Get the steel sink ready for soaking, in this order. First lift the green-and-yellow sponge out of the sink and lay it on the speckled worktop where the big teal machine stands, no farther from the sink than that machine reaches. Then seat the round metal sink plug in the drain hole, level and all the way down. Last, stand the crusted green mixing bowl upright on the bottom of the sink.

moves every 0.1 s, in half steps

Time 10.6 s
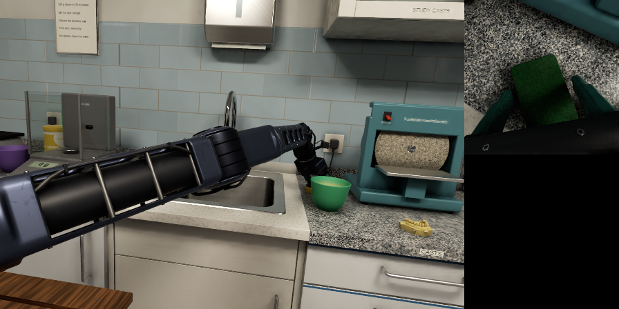C511 R592576515551583521550490414084e496529396

R495472497
R488444495
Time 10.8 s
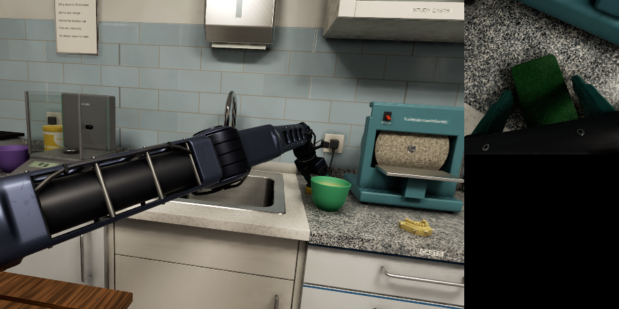C511 R592575514551583521550490414084e497529395

R472406493501498501500
R455390492501496501497e523418453
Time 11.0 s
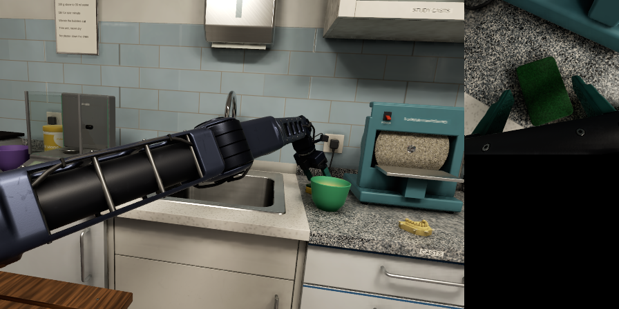C511 R590568514551583521550491414084e498525393

R422400494501492501500e537404430
R388428498501490501500e543402416
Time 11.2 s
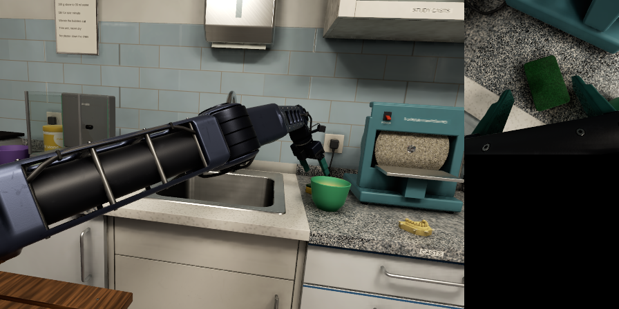C511 R584560514551583522552491415084e500518389

R363456499503486500500e541404410
R347474500504484502494e532412418
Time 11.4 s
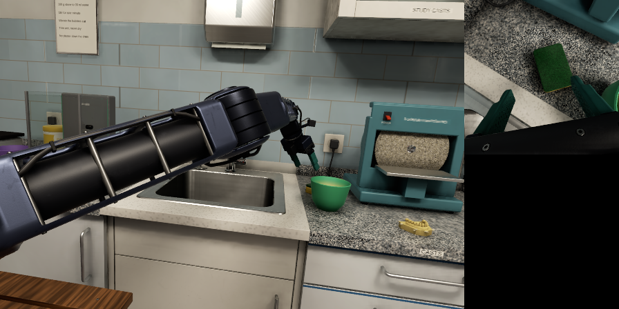C511 R574557514550583525555492417075e503510382

R343484501504482502500e523422429
R340488501504482502500e513430443
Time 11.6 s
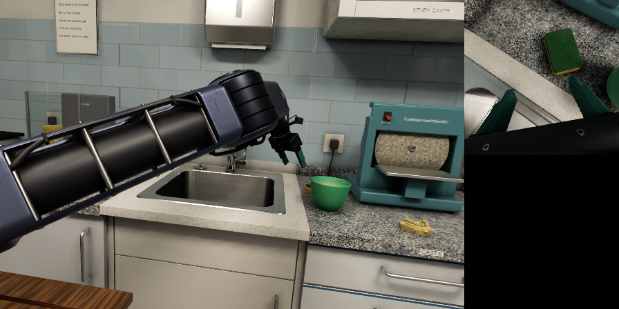C511 R562555514549583528559493419076e505503376

R340488501503482503500e504438453
R338488502503482503495e499442463
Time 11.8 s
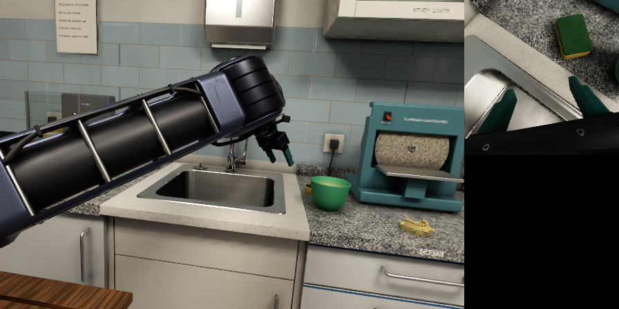C511 R550554514547582531562493422070e506498372

R340488503503482503500e493446471
R340490503504482502500e490450477
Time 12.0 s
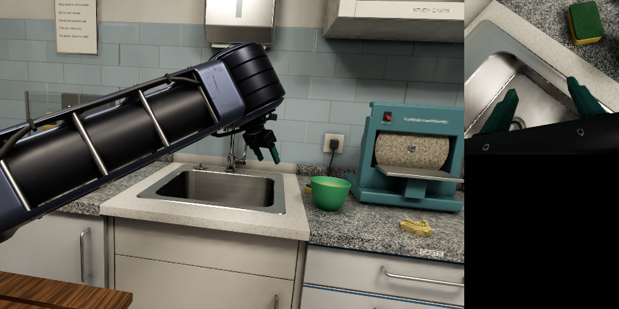C511 R538553514546582534566494425071e506494370

R341488502504482502500e487454482
R341488502504482502495e485458486
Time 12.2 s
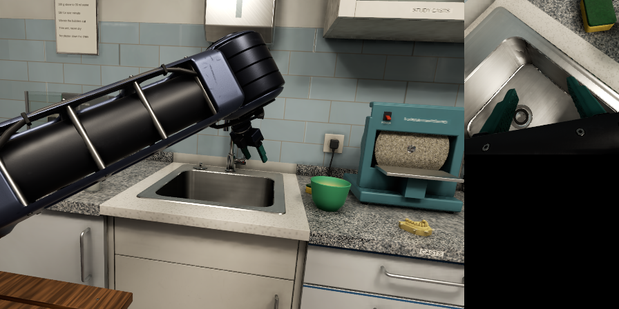C511 R526553514544582537569495428065e505490368

R340488506504482502500e480462496
R341490511503482503496e477468504
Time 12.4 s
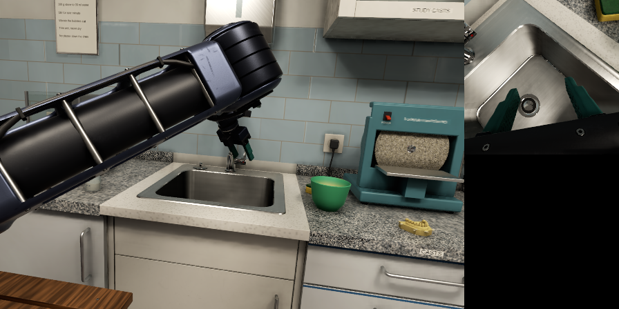C511 R514552515542582540573496431062e504487368

R343492525503482503500e472478520
R348496539503480503495e468490536
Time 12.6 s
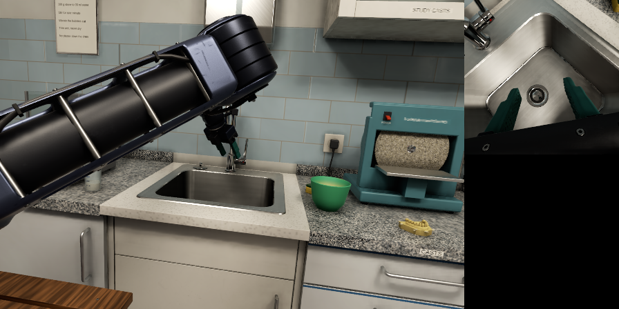C511 R503551516539582542576497435056e502485369

R356502561504480502500e463506554
R366506581504478502496e456520571
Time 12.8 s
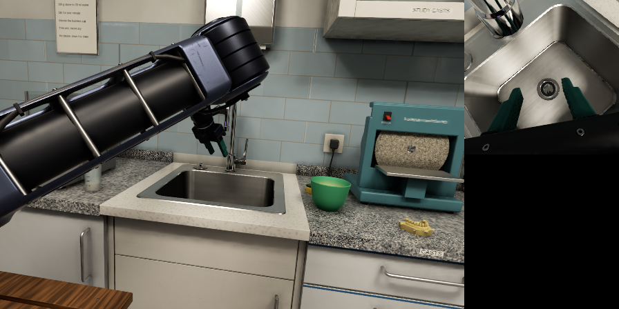C511 R494551519537581544578498438057e499485372

R386512604504480502500e451538589
R404516620503480500495e443554602
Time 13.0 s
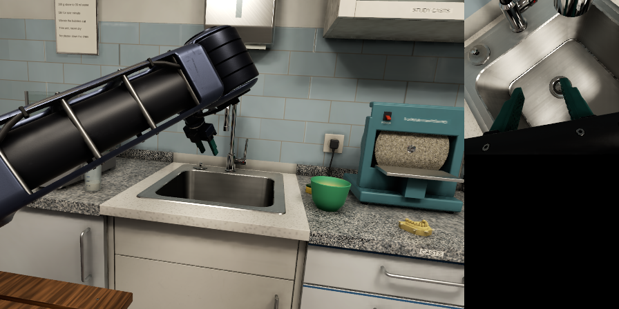C511 R485552526535581547582499442053e495487378

R424522634503480500500e437568610
R441524644503482500495e430578613
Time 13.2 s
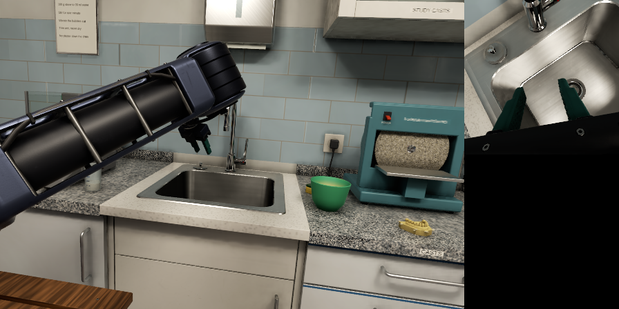C511 R477554539531581550585499448042e491491386

R456528649503482500500e421586616
R463530651503484500497e410592618
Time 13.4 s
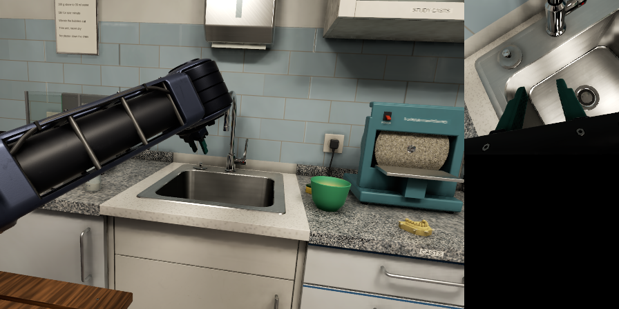C511 R474556550529581551587500452040e485498395

R470528644503484500500e401592612
R472526632503486497500e396588603
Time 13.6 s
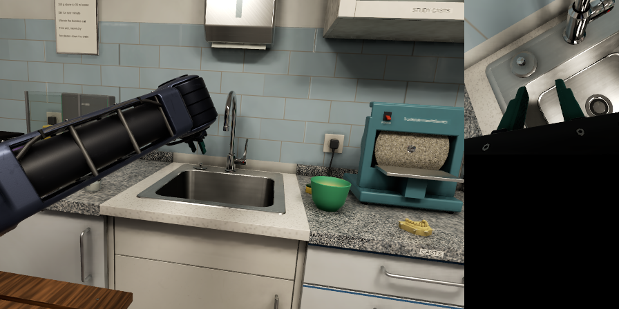C511 R472557558527581552589500454040e478505404

R480522606503490497500
R485516580503492497500
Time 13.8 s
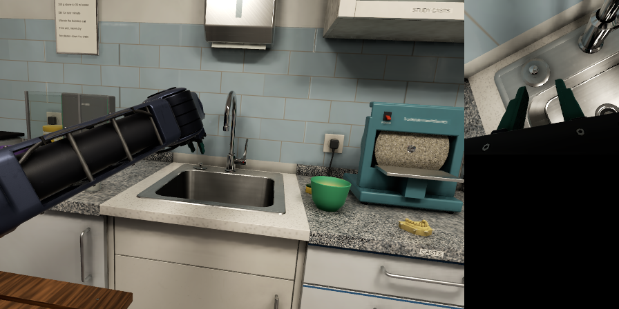C511 R469560569525580554591500458040e470511412

R493510549
hold
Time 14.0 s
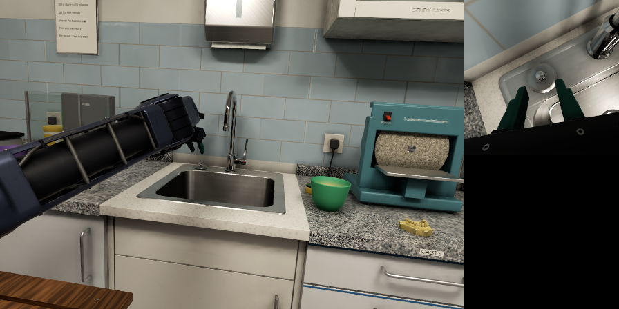C511 R469560573525580555591500459040e465515416

hold
hold
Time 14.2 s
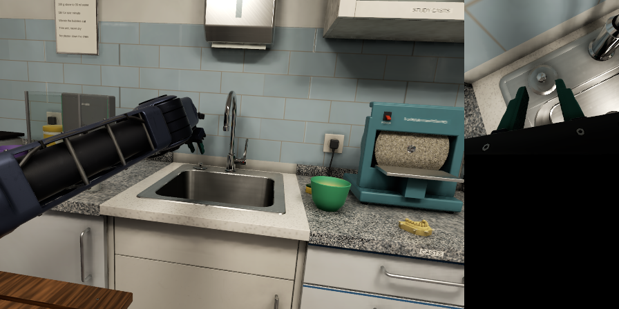C511 R469561574525580555591500459040e464516416

hold
hold
R506522516
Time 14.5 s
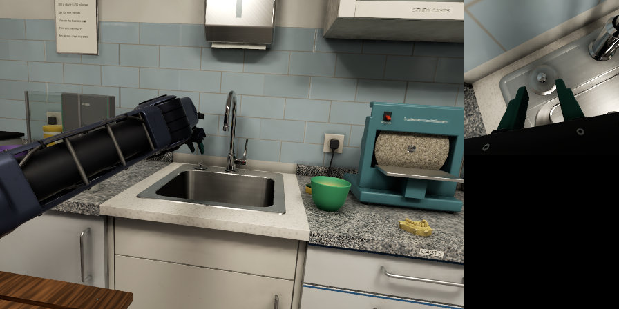C511 R469561574525580555591500459040e464516416

R511546530
R514570543
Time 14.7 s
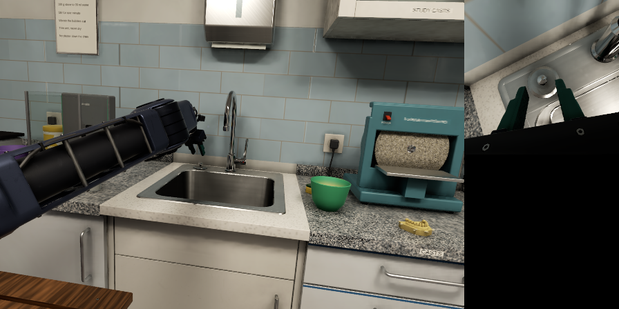C511 R470564576525580555591500459040e462518418

R517580544
R515572538
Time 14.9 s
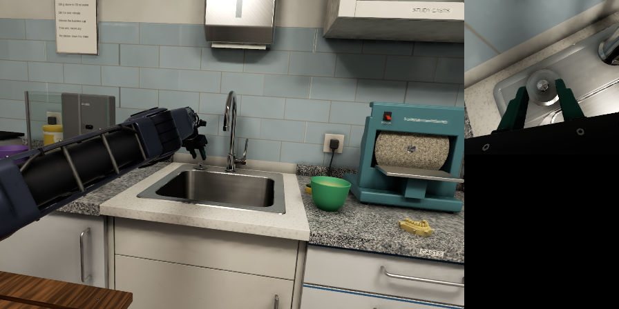C511 R471570580524580555591500459040e457523421

R513558526
R509534516
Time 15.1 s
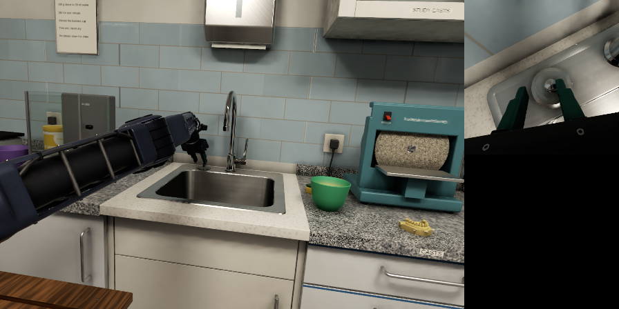C511 R472573581525580555591500459040e453528424

R504522510500500500497
R502522509500500500460
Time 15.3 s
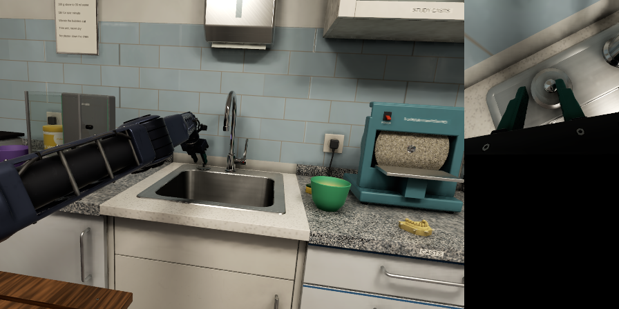C511 R472573581526580554591499458040e452528424

hold
hold
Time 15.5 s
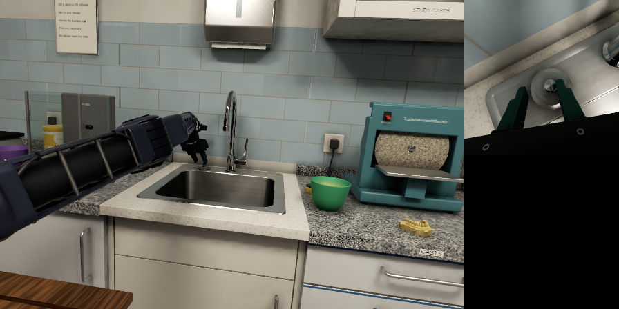C511 R473573581527580554591498458036e451528425

hold
R489520512502494506500
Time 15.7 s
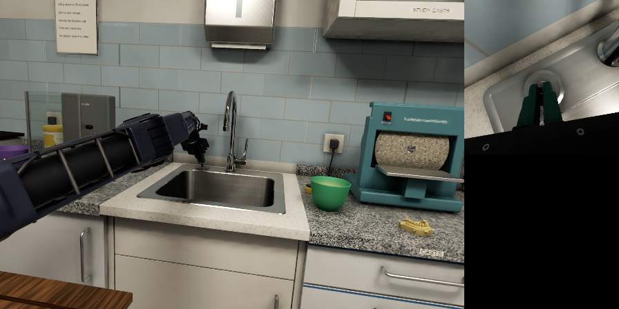C511 R472573581527580554590498457000e452527424

hold
R501528513
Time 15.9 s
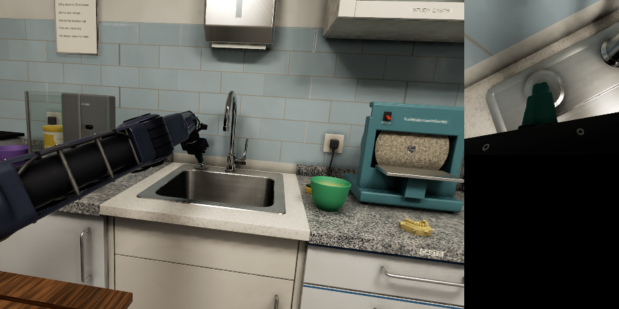C511 R472573581526580554591499458000e452527424

hold
hold
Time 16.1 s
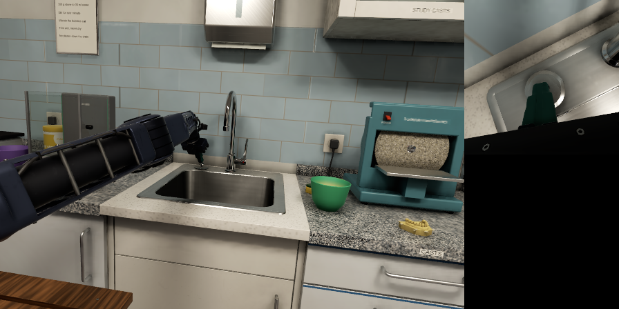C511 R472573581525580554591499459000e452527424

R497508503
R492490491e526488487
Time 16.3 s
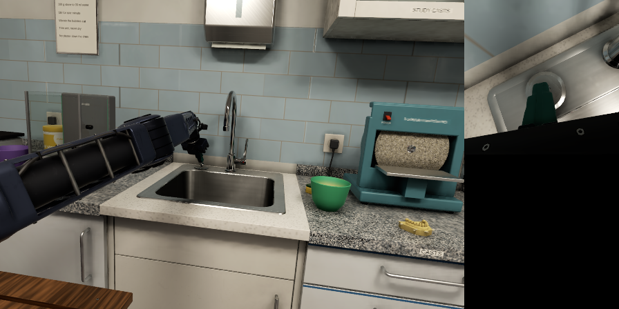C511 R472573581525580555591500459000e452527424

R488470481e538472480
R486454475500500500538
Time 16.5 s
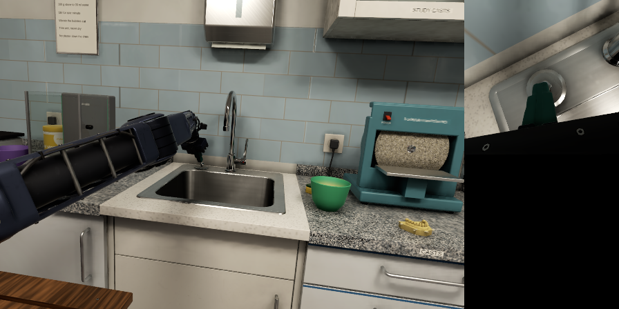C511 R471571580525580555591500459000e455526423

R491454478
hold
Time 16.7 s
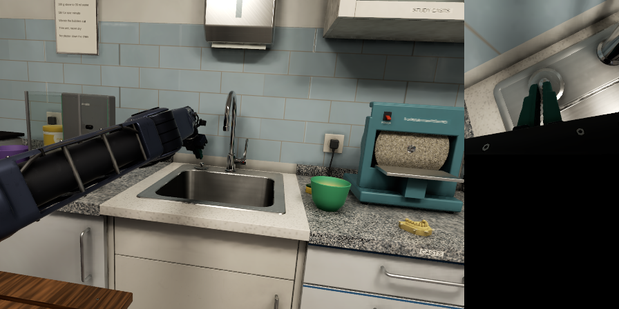C511 R471567578525580555591500459017e458523421

hold
hold
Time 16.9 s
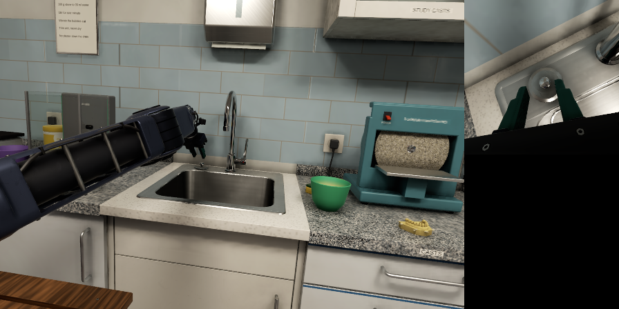C511 R470567578525580555591500459038e459522420

hold
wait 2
R504514507
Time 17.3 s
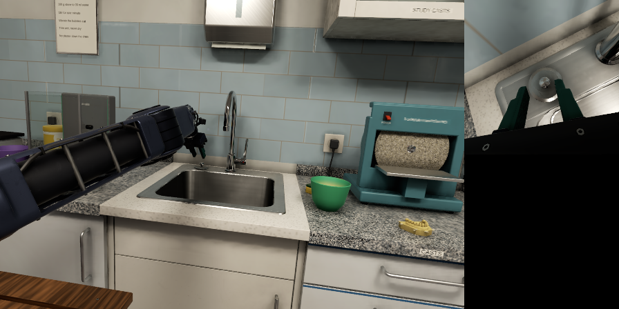C511 R470566578525580555591500459038e459522420

R509528513
R513544521
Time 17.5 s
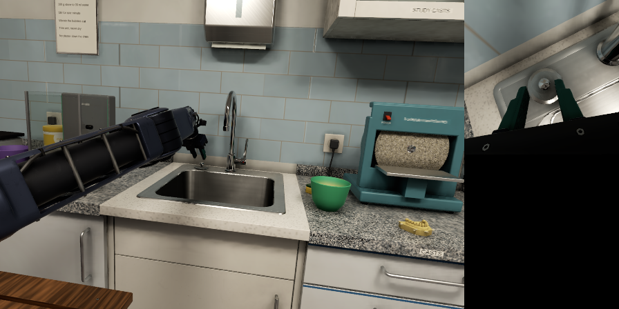C511 R471569579525580555591500459038e458523421

R517550522
R513544521
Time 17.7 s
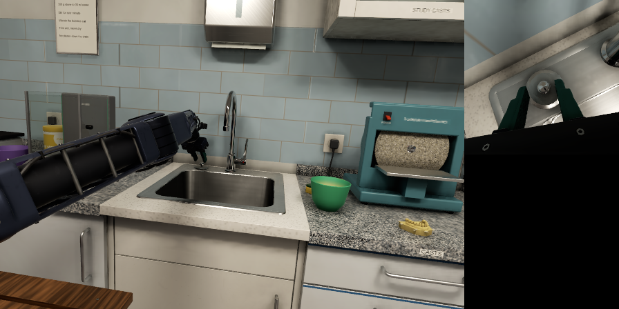C511 R472572581525580555591500459038e455526423

R512536516
R505524512
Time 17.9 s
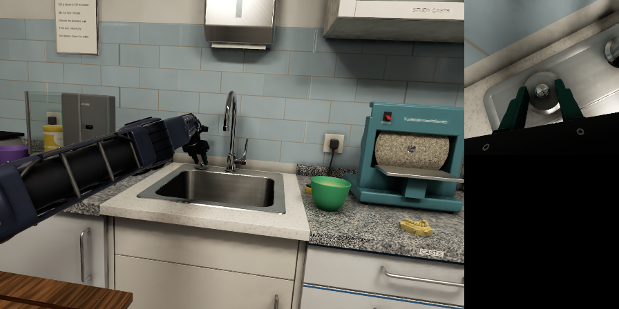C511 R473575582525580555591500459038e452529424

hold
hold
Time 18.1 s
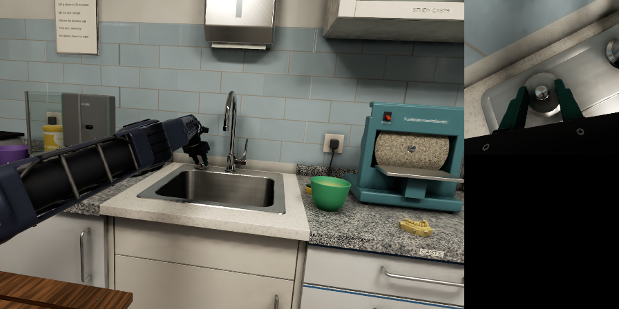C511 R473576582525580555591500459038e451530425

hold
hold
R500500500500500500462
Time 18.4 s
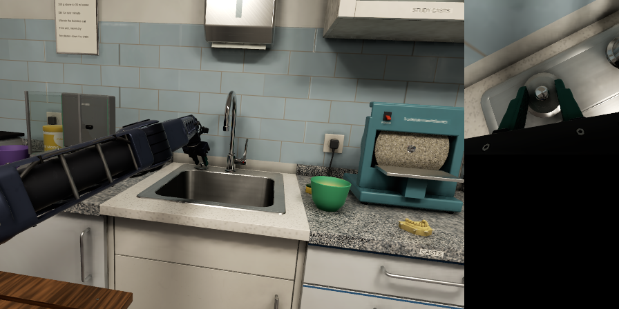C511 R473576582525580555591500459038e451531425

hold
hold
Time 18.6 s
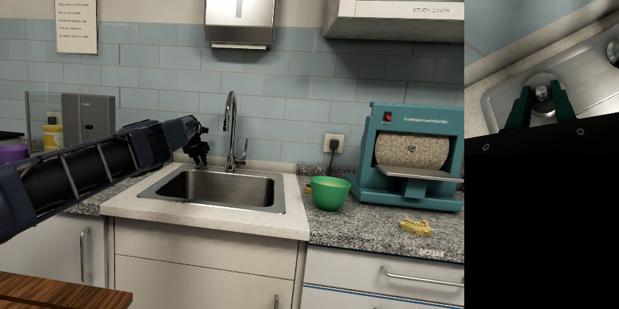C511 R473576583525580555591500459020e451531425

hold
hold
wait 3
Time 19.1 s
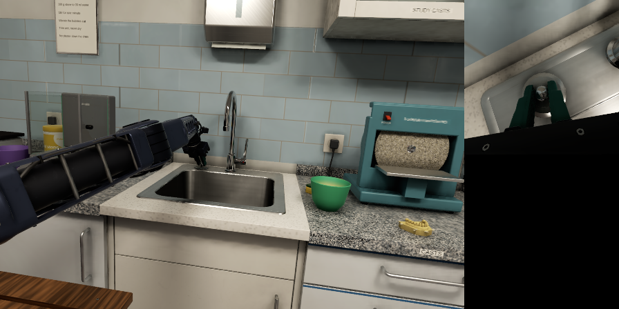C511 R473576582525580555591500459019e451531425

R502480485
R506460465
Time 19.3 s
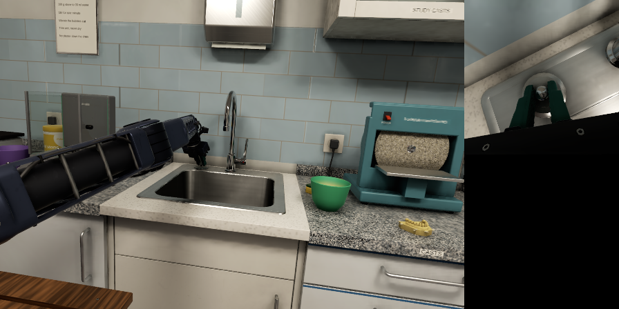C511 R473576582525580555591500459019e451530425

R515444433500504500500e613424434
R525444405500508500500e634408413
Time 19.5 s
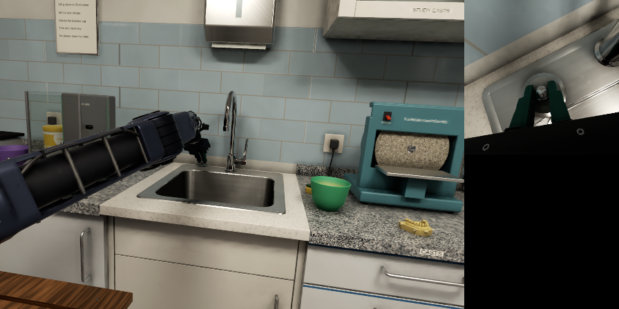C511 R474571577526580555591500458019e458525421

R535464380499516501500e640408399
R543488368499520501500e631414394
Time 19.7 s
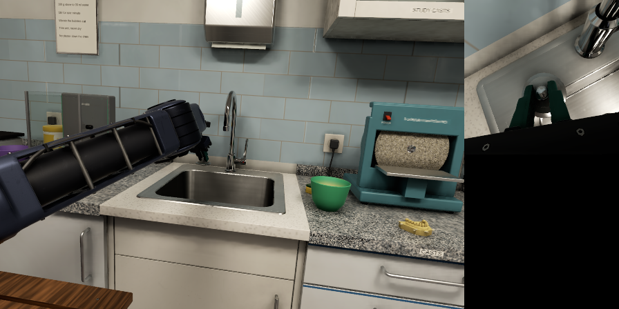C511 R477568568528579554589500455019e469518414

R547526370499526501500e612434403
R547558378499528501500e591456419
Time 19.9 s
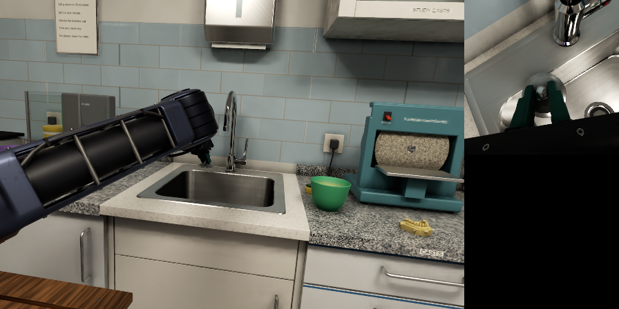C511 R481570559531579552586500449019e479512406

R541590396499528501500e567482440
R536612411499528501500e550502460
